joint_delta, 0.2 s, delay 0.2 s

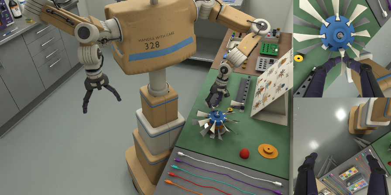R joints -15 131 20 133 -61 28 63, 272 -386 1167, 0 0 -100, 0 100 0, 126, tips 0 -74 146, 0 74 147. L joints 67 42 -101 115 -59 -19 -121, 270 191 902, -4 -26 -97, -9 -96 26, 0, tips 0 8 145, 0 -7 146. Torso joints 640. Base. Camera 1056 -497 1809, -72 28 -63, 42 90 -8

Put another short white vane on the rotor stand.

L499504500500501500497501t500478486i500534477 B500500500
